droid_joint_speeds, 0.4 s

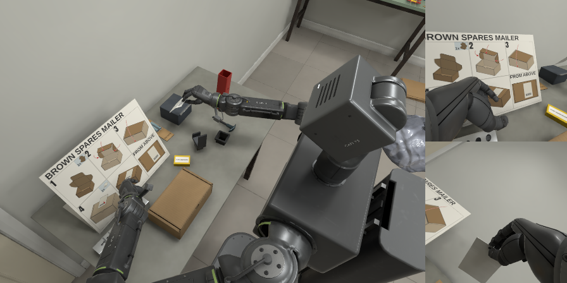R joints 11 52 -24 103 -37 -12 91, 599 -283 229, 76 20 -61, 60 12 79, 0, tips 12 33 103, 19 43 105, 6 42 104, -9 36 47, -18 35 43. L joints 71 50 -104 103 22 -20 114, 533 88 142, 1 -67 -75, -100 -1 0, 19, tips 13 -17 104, 13 -62 105, 5 -36 62, -8 -34 56, -18 -33 50. Torso joints 762. Base. Camera 140 367 975, 27 -56 -79, -86 -51 7

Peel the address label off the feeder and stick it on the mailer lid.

[0.15, -0.20, -0.41, 0.47, 0.15, -0.69, -0.32, 1.00, 0.000, 0.000, 0.000, 0.000, 0.000, 0.000, 0.000, 0.000, 0.000, 0.000, 0.000, 0.000, 0.000, 0.000, 0.000, 0.00, 0.00, 0.00, 0.00, 0.00, 0.00, 0.00, 0.75, 0.000, 0.000, 0.000, 0.000, 0.000, 0.000, 0.000, 0.000, 0.000, 0.000, 0.000, 0.000, 0.000, 0.000, 0.000, 0.000, 0.000, 0.000, 0.000]
